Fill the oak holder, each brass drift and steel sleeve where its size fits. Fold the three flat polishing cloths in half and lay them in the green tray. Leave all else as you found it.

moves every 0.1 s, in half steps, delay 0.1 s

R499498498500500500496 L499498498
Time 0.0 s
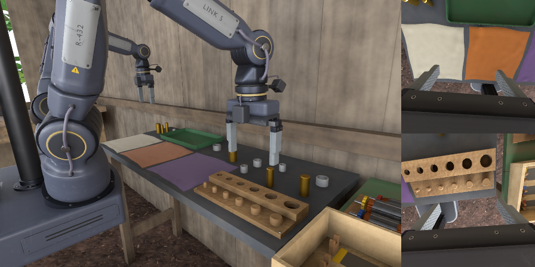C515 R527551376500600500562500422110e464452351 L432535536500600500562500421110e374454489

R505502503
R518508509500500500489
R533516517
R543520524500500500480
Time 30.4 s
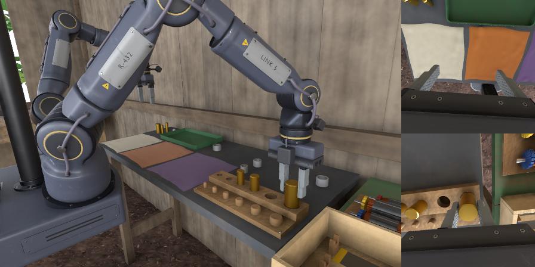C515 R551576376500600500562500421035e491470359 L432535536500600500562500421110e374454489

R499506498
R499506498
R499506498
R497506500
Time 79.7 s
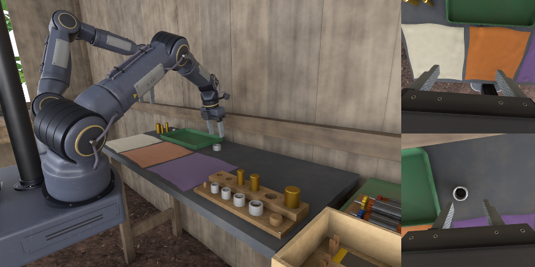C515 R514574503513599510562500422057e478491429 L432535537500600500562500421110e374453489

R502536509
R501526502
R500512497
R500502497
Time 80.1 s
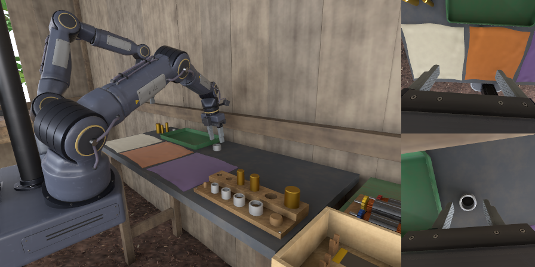C515 R514581506514599511562500422057e478496431 L432535536500600500562500421110e373453489

hold
hold
R499506498
R499514498
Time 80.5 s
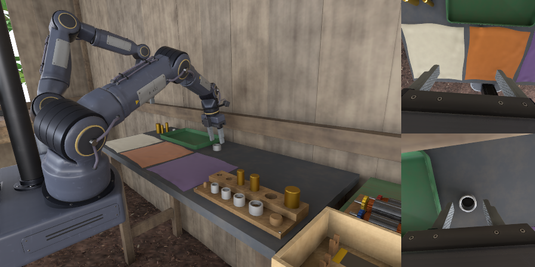C515 R514581506514598511562500422057e478496431 L432535536500600500562500421110e374453489

R500522497
R500526497
R499528498
R499522498
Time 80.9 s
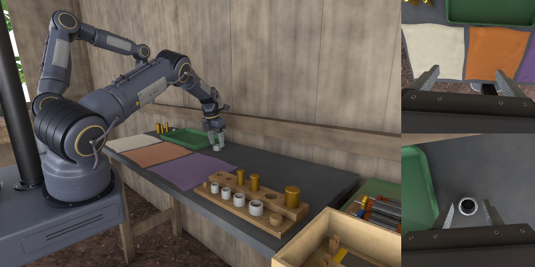C515 R514587506514598511562500422057e479499432 L432535536500600500562500421110e374453489

R500516497
R500510497
hold
hold
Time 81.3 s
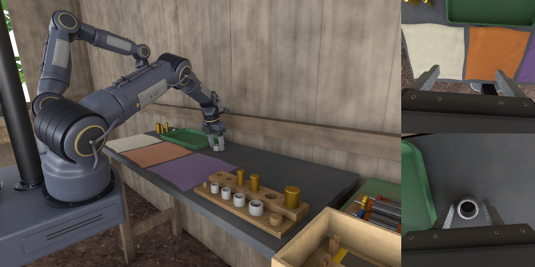C515 R514589506514598511562500422057e479500433 L432535536500600500562500421110e374453489

hold
R499498498500500500495
hold
hold
R500498497500500500495
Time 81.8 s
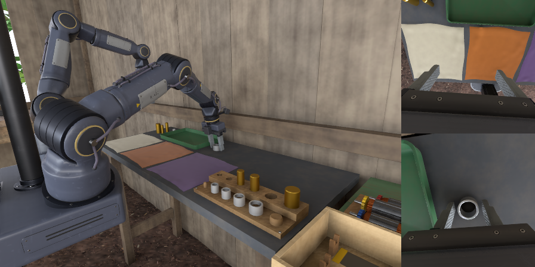C515 R514589506514598511562500422052e479500433 L432535536500600500562500421110e374453489

hold
R500498497500500500495
hold
R499498498500500500495
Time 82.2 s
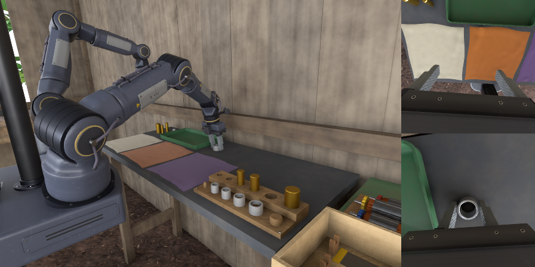C515 R514589506514599510562500422042e479500433 L432535536500600500562500421110e374453489

hold
R500498497500500500495
R499498496
hold
hold
